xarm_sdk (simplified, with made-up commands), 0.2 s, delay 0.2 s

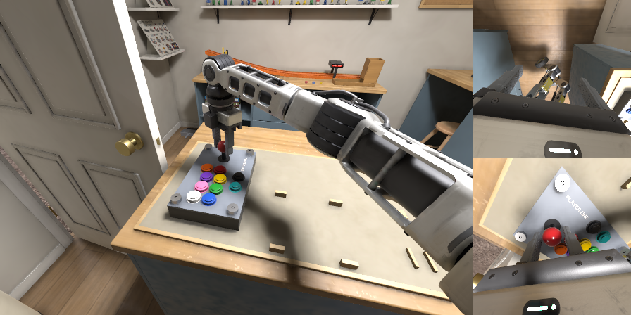R 592 -156 100, 0 -1 -100, -93 -37 0, 44. L 250 359 194, 0 0 -100, 71 -70 0, 110. Base. Camera 122 -29 416, 76 -27 -59, -34 -94 0
right.set_servo_cartesian([591.8, -155.6, 100.1, 179.7, -0.3, -68.3])
right.set_gripper_position(337)
left.set_servo_cartesian([250.0, 359.2, 194.5, 179.9, -0.1, 45.5])
left.set_gripper_position(850)
base.move(0.0, 0.0, 0.0)

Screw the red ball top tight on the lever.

right.set_servo_cartesian([586.5, -155.8, 157.2, 179.7, -0.3, -68.3])
left.set_servo_cartesian([250.3, 359.3, 194.4, 179.9, -0.1, 45.5])
